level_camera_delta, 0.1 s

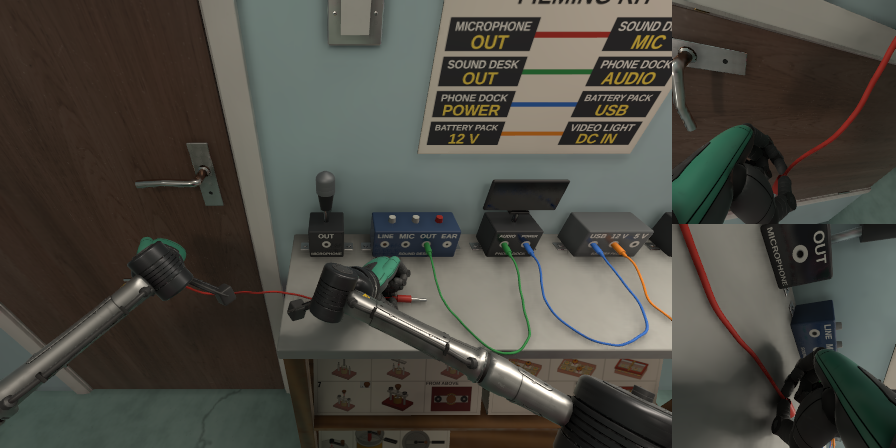R 117 496 384, 63 78 0, 9 -8 99, 0, tips 17 36 106, 19 54 108, 7 43 73, -10 40 66, -21 39 59. L -348 471 407, -63 77 4, 1 7 -100, 0, tips 17 -36 106, 19 -53 108, 6 -44 67, -10 -42 59, -22 -41 53. Base. Head 0 34. Camera 498, 0 63 78, 100 0 0

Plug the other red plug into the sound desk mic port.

R500502499500500500500t501505498i501495497m500500498r500500497l500500498 L500500500500500500501t500496498i501503499m500500500r500500500l500500500 B500500500 E500499
